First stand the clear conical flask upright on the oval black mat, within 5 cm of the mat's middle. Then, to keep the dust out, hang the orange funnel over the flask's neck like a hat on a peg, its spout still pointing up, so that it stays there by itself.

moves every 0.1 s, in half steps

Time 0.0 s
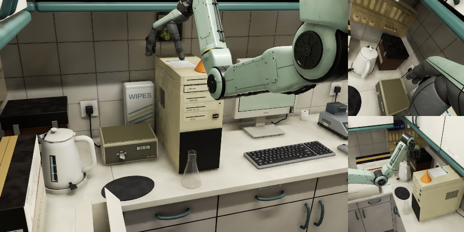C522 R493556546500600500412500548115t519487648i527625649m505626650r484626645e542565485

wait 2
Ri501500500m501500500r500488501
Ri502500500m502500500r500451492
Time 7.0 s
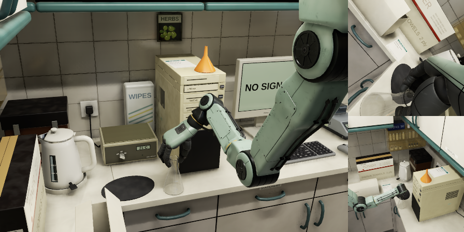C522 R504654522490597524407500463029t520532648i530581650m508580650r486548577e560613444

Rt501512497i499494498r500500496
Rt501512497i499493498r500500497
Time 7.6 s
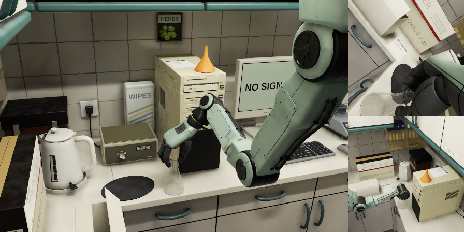C522 R504654522490597524407500463028t520533648i530581650m508580650r486549571e560613444

R500488498
R498476498r500501497
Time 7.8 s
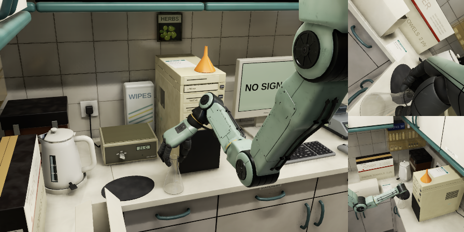C522 R504652522490597524407500463028t520533648i530581650m508580650r486550570e560613444

R482464499
R464456495
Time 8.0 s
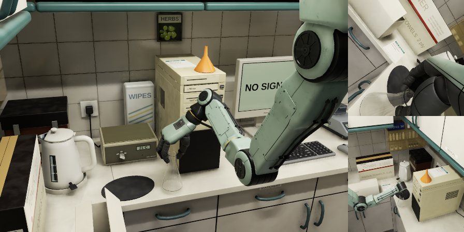C522 R501648522490597524407500464028t520533648i530581650m508580650r486550568e559613445

R440458492r500501499
R420464491
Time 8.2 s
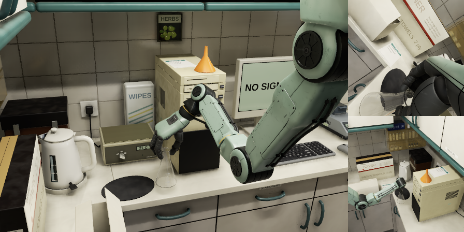C522 R494644521490597524407500464028t520533648i530581650m508580650r486551568e556612446

R406472491
R400480493
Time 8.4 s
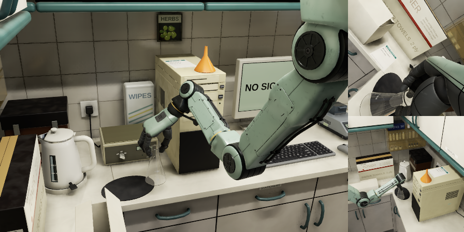C522 R483641520491597524407500464028t520533648i530581650m508580650r486551567e551609448

R400490501
R402500507
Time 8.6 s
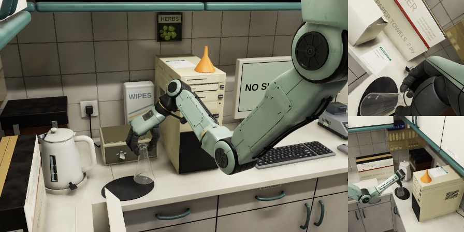C522 R472640521491597524407500463028t520533648i530581650m508580650r486551567e546606450

R414516513
R432526516
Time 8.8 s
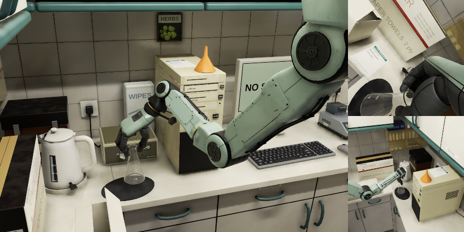C522 R463643522491597523407500463028t520533648i530581650m508580650r486551567e540603452

R458532513
R480532509
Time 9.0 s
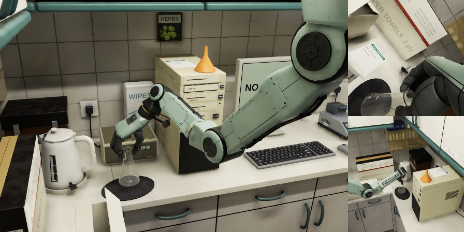C522 R459646523491597523407500463028t520533648i530581650m508580650r486551567e537600454

R494520504
hold
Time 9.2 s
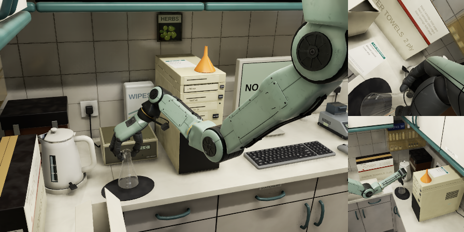C522 R458648524491597524407500463028t520533648i530581650m508580650r486551567e537600454

hold
hold
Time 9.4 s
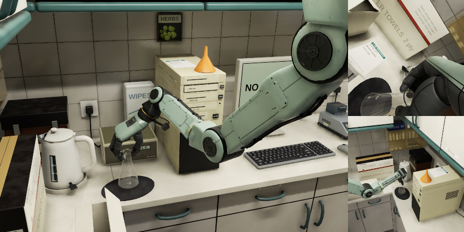C522 R458648524490597524407500463028t520533648i530581650m508580650r486551567e537600454

R500510500
R500522500
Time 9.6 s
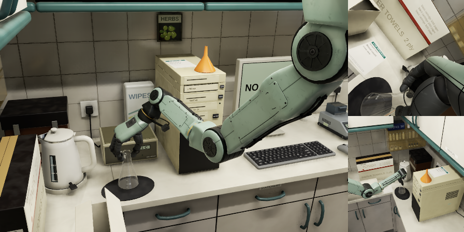C522 R458650524490597524407500463028t520533648i530581650m508580650r486551567e537600454

R500524498
R500518498
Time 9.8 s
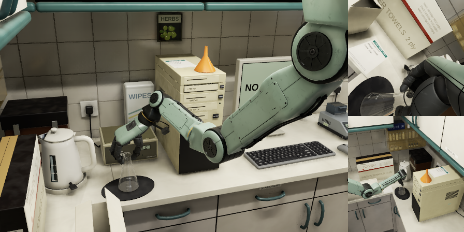C522 R458652524490597524407500463028t520533648i530581650m508580650r486551567e537600454

R500512500
R500508500t500509498i500495499m500495498
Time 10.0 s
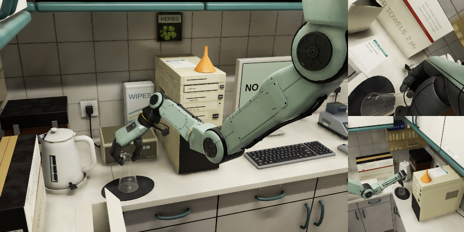C522 R458653524490597524407500463028t520533648i530580650m508579650r486551567e537600454

Rt500503500i500498500m500499500
Rt501500500i500501500m500501500
Rt500499500
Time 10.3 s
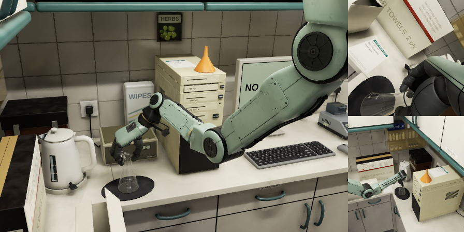C522 R458653524490597524407499464030t520531649i531581650m508580650r486551567e537600454

Ri500501500m500501500
Ri500501500m500502500
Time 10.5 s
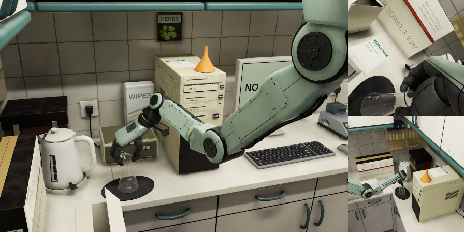C522 R458654524490597524407500463032t520530649i531582650m508581650r486551567e537600454

Rt500498500i500503500m500504500
Rt500493500i500507500m500508500r500499503
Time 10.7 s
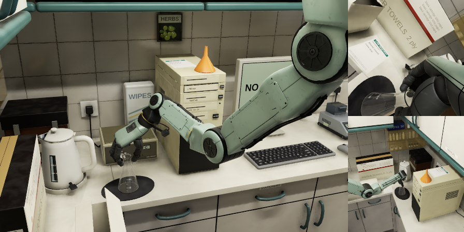C522 R458654524490597524407500463033t520530649i531583650m508583650r486551567e537600454

Rt500493500i500506500m500506500r500497507
R500500500r500497508
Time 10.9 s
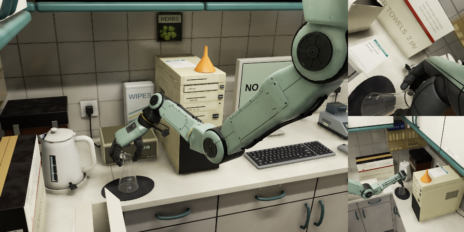C522 R458654524490597524407500463044t520525649i531588650m508588650r486550571e537600454

Rr500499507
Rr500500505
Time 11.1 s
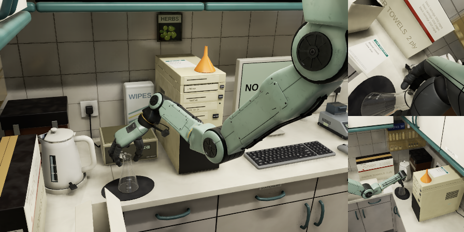C522 R458654524490597524407500463046t520524649i531589650m508589650r486548576e537600454

hold
Rr500500502
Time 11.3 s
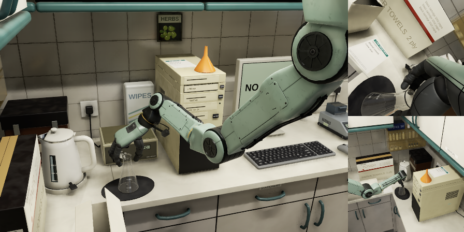C522 R458654524490597524407500463046t520523649i531589650m508589650r486548579e537600454

hold
hold
R502484496t500497500i500504500m500504500
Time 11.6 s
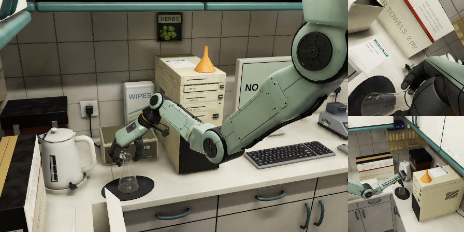C522 R458654524490597524407500463046t520523649i531589650m508589650r486548579e537600454

R506464492t500496500
R510442492
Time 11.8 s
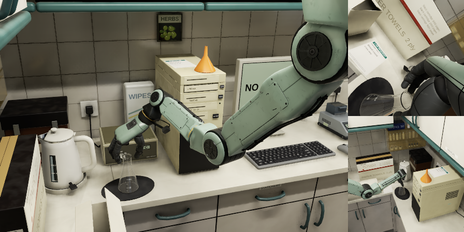C522 R459649523490597524407500463053t519520649i531592650m508592650r486548579e538601453

R516424495500502500500
R524410501500508502500
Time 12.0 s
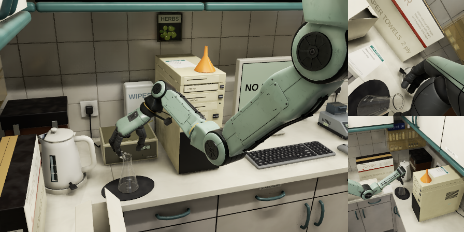C522 R461639522490596525406499465054t519520649i531593650m508592650r486548579e538602453

R530404507498514504500t500503500i500498500m500498500
R534402511498520506500i500499500m500499500
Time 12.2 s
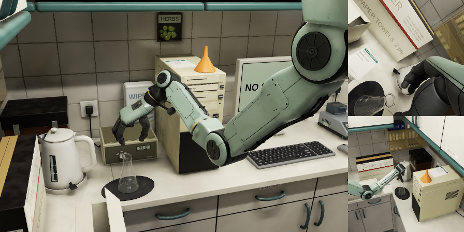C522 R465628523489596525404497471051t520521649i531592650m508591650r486548579e540602453

R534404515498526506500t500507500i500497500m500497500r500500498
R535406517496530508500t500502500m500497500r500500501
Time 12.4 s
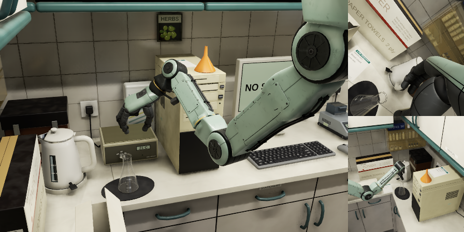C522 R468618525489596526402494481046t520525649i531590650m508590650r486548579e541602454

R537404519496532510500t500503500i500495500m500495500r500500501
R539406521496534510500t500501500i500499500m500499500
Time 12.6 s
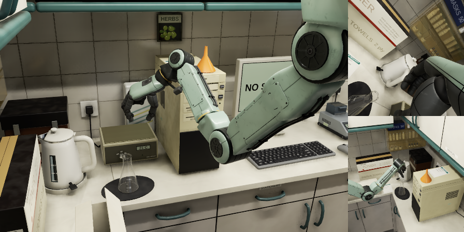C522 R472607527488596526401490493043t520525649i531588650m508587650r486548580e543602455

R541408523496534510500t500506499i500498499m500498499r500500498
R543410527496534510500t500501500i500498500m500499500r501500500
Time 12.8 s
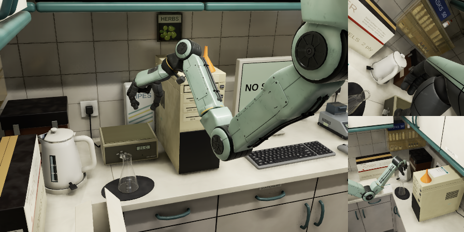C522 R477597530488596526401485507040t520528648i531587649m508587649r486548579e544600457

R545414529494534510500t500502500m500498500
R547416532494534510500t500498501i500501501m500500501r500500501
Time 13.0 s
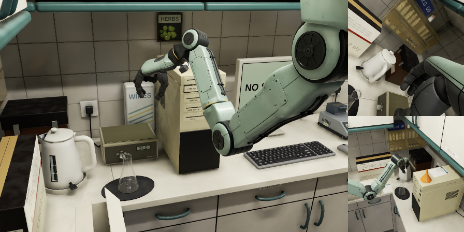C522 R482588533487596525404482520039t520528648i531586650m508586650r487548580e545598460

R549418536494534508500t500500501i500501500m500499500
R553420538494534508500t500499500i500499500
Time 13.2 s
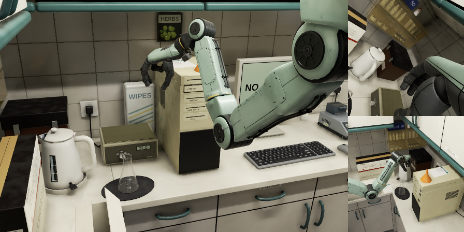C522 R488579537487596525408479533040t520527649i531587650m508586650r487548580e546595464

R553422540494534508500
R555426542494534508500
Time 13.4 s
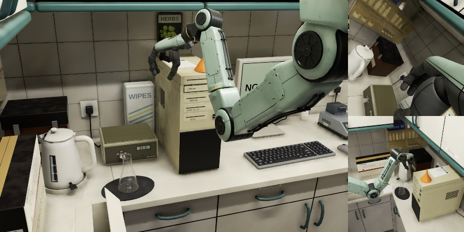C522 R494570542487596524414477545039t520527649i531586650m508585650r487548580e547591469

R557430544494534508500
R560432546494534508500
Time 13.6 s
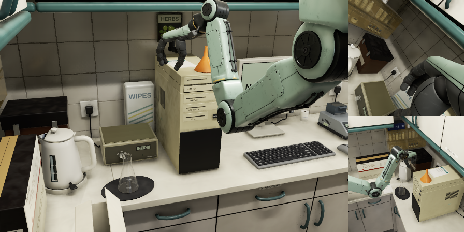C522 R500563547487596524421475556039t520527649i531585650m508585650r487548580e549587473

R562436546494534506500
R568440548492534506500
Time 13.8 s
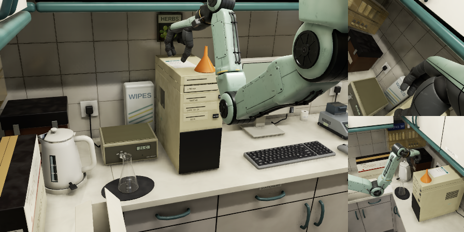C522 R507556552487597523430475567039t520527649i531585650m508585650r487548580e551582478

R572446548492532506500
R578456548494528506500
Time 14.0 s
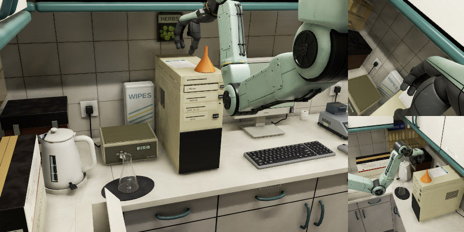C522 R515550557487597521439476575039t520527649i531585650m508585650r487548580e554577482

R582464547496524504500
R577478544498518502500
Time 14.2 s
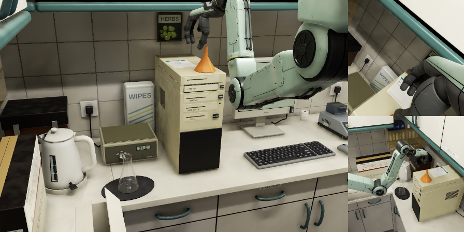C522 R525546562487597520446476581039t519527649i531585650m508585650r487548580e558573485

R569488536500510502500
R553496526
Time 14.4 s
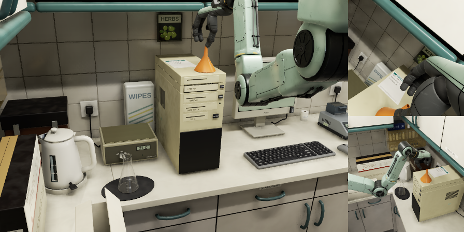C522 R532546566487597520449476582039t519527649i531585650m508585650r487548580e563571487

R537496519500502500500
R518498509
